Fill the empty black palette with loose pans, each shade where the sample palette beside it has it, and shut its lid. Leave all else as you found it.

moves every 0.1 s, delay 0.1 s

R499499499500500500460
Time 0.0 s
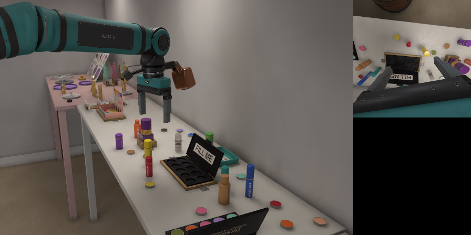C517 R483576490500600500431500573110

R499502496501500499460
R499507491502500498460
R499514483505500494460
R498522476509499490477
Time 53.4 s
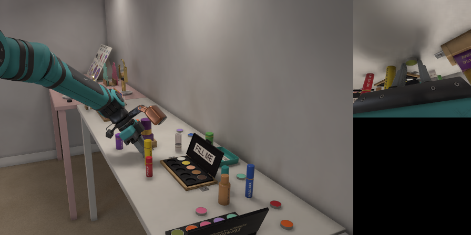C517 R475620519557582495509500600029

R501464498501500500500
R501449497
R504439494501499500500
R507437489500499500500
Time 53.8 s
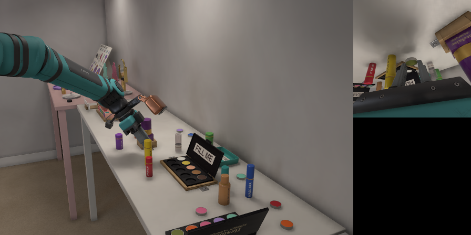C517 R475608519557582495509500600029

R512445483500498500500
R517456476500496500500
R523475467500493500500
R530491459500491500500
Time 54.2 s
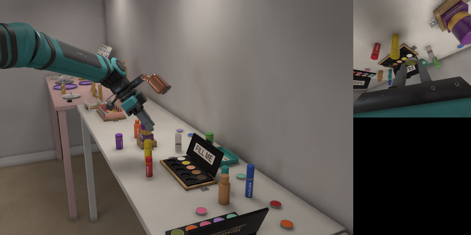C517 R480591513557582497505500600029

R534505453500489500500
R537512450500488500500
R537514449500486500500
R537515449500486499500
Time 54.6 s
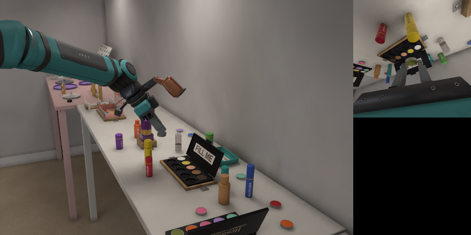C517 R492593498556582504492500600029

R537516449500486499500
R536518449501487499500
R534521452500489500500
R531523457500492500500
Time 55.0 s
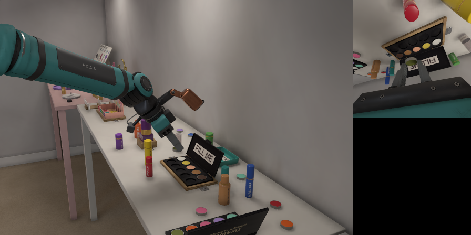C517 R505599481555582514476500597029

R524525468500495500500
R516526478500497500500
R508522488
R503516494
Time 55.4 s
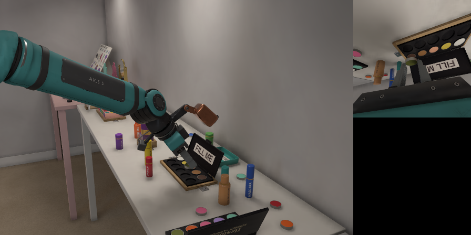C517 R513608470554582518469500595029

R500508498
hold
hold
hold
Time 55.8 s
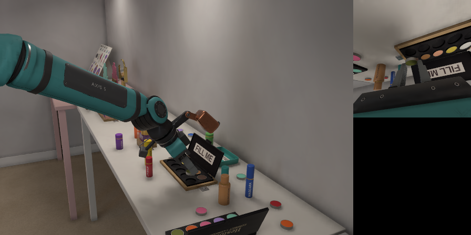C517 R513611470554582518469500595029

hold
hold
hold
R499499500
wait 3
R499505500
R499510500
R499515500
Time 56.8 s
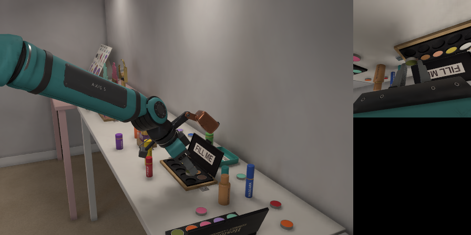C517 R513612470554582518469500595029

R500514500
R500511500
R500508500
R499504499
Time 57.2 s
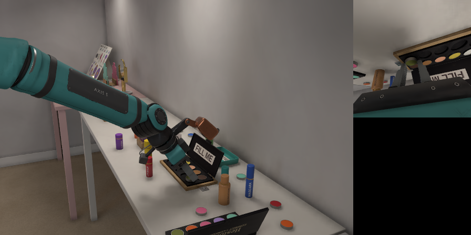C517 R513617470554582518469500595029

R499502499500499500503
hold
hold
hold
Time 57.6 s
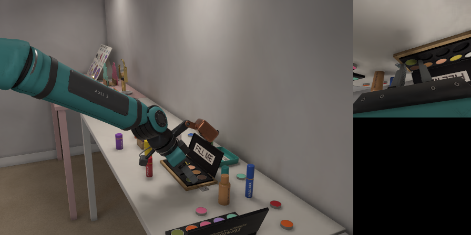C517 R513618470554582518469500595032

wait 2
R499491500
R500481499
R503466496
R508455492
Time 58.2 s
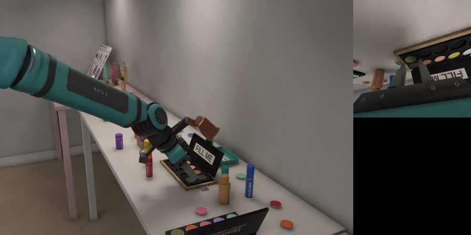C517 R513615470554582518469500595032

R516450484
R524454476500499501514
R534465466499498502500
R541475461499498503500
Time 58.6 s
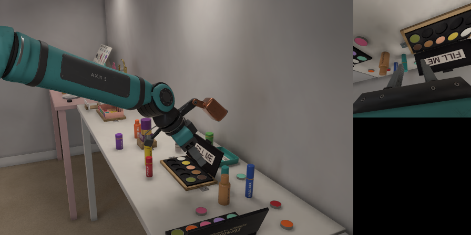C517 R519599464553583518468500595046

R545486457498498503500
R547493455498497503500
R547500455498497504500
R547504454498496504500
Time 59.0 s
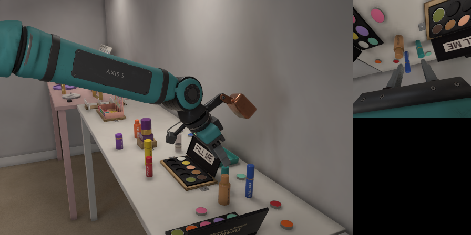C517 R533595452549585518465500594046

R547506455499497504500
R547509455498497504500
R546511455498497503500
R545514456498497503500
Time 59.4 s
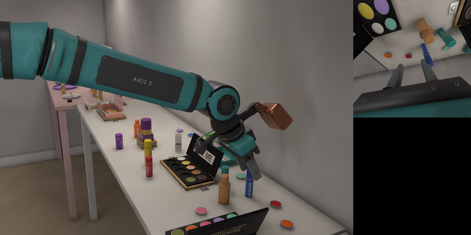C517 R552597435543588519461500592046

R542518459499497502500
R538520463499498502500
R529524472
R519524481
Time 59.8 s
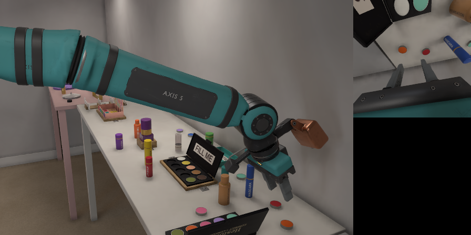C517 R566604422540590519458499591046

R509520490499500500500
R503514495
R500507499
hold
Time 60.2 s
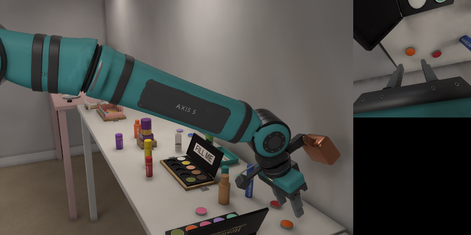C517 R570611418539590519458500591046

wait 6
R498499500
hold
hold
hold
R499506500
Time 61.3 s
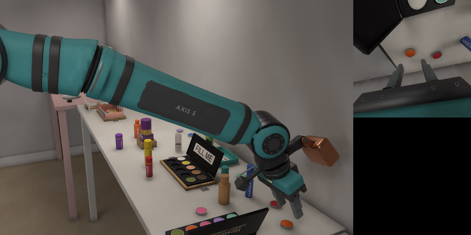C517 R570612418539590518458500591046

R498514500
R498519500
R499519501
R499514501
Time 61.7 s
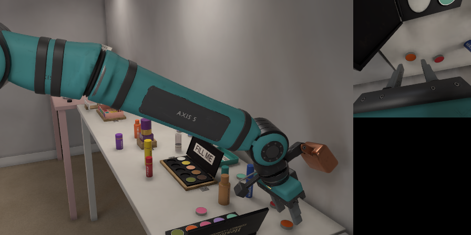C517 R570617418539590518458500591046

R499511500
hold
R498502500
hold
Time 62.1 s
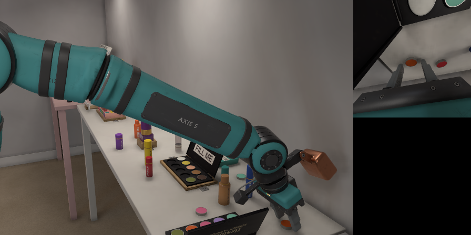C517 R570621418539590518458500591046

R499499500500500500481
hold
hold
hold
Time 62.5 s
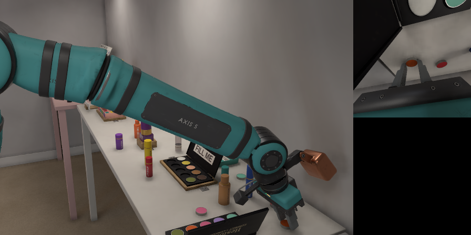C517 R570621418539590518458500591029

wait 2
R499491500
R498481501
R495465504500499499500
R491453508
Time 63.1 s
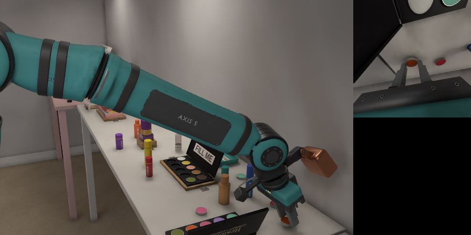C517 R570617418539590518458500591029

R483447517500496500500
R474448525500494500500
R465457535500490500500
R460466541500488500500
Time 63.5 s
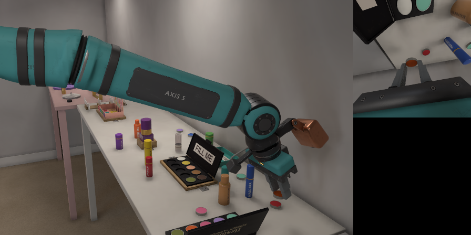C517 R564601424538590520453500588029

R456476545500485500500
R453483547500483500500
R452489548501481500500
R451493549501480500500
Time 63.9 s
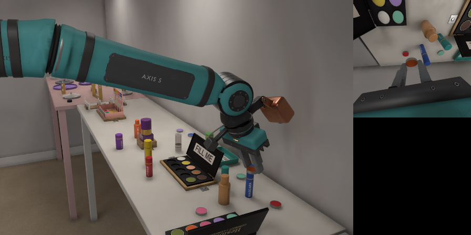C517 R549593439535590526439501579029

R451498549501479501500
R450500549500479501500
R451503549500480501500
R451506549500481500500
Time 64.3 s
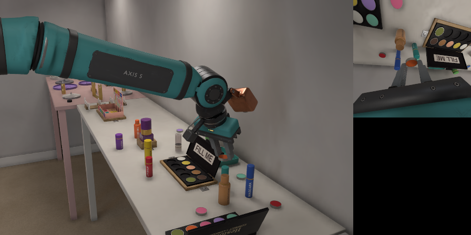C517 R534592454528590533423501564029

R452512548501483500500
R453516546501485500500
R458524540501488501500
R465531534501490501500
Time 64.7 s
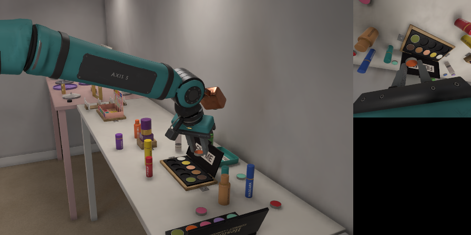C517 R516596472521590538411501545029

R476534523
R485533514
R493525506500499500500
R496518502
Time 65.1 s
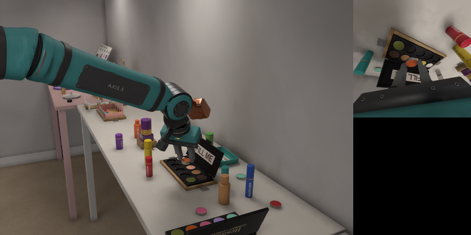C517 R508608479517590540408500539029

R499509500
hold
hold
hold
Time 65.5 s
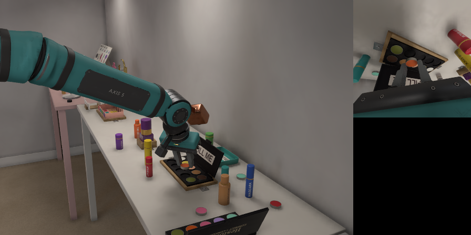C517 R508611480517590540408500539029

hold
hold
hold
R500499499
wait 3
R499505498
R499511498
R500515498
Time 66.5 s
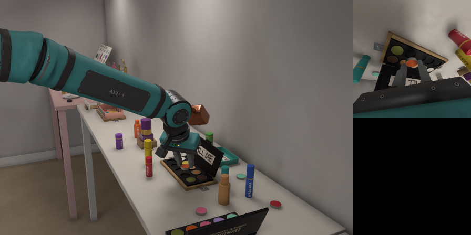C517 R508612480517590540408500539029

R500514499
R500511499
R499508499
hold
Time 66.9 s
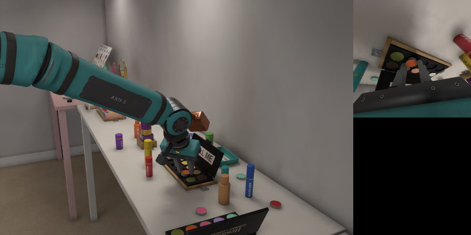C517 R508617479517590540408500539029

R499501500500500500503
R499500500
hold
hold
